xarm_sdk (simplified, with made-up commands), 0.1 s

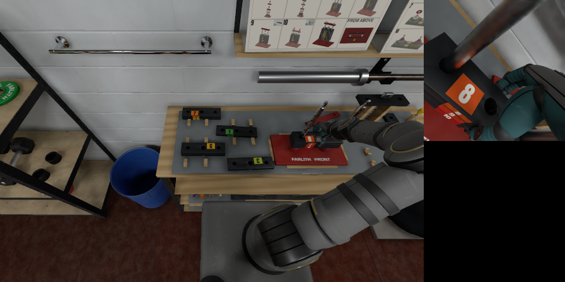R 457 -286 121, -4 -8 -100, 100 -7 -3, 51, tips 12 6 104, 18 65 104, 3 74 106. Base. Head 0 57. Camera 10 157 788, 54 0 -84, 0 -100 0
arm.set_servo_cartesian([457.0, -286.1, 120.7, -178.0, 4.8, 86.1])
arm.set_gripper_position(540)
arm.move_thumb(11.9, 5.7, 104.1)
arm.move_index(17.7, 64.9, 103.9)
arm.move_middle(2.7, 74.2, 105.9)
base.move(0.0, 0.0, 0.0)
head.move(0.1, 57.2)

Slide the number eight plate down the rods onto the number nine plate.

arm.set_servo_cartesian([456.9, -286.0, 120.0, -177.7, 4.9, 86.1])
arm.set_gripper_position(656)
arm.move_thumb(12.9, -1.3, 104.1)
arm.move_index(17.7, 76.0, 104.9)
arm.move_middle(2.7, 82.5, 105.9)
base.move(0.0, 0.2, 0.0)
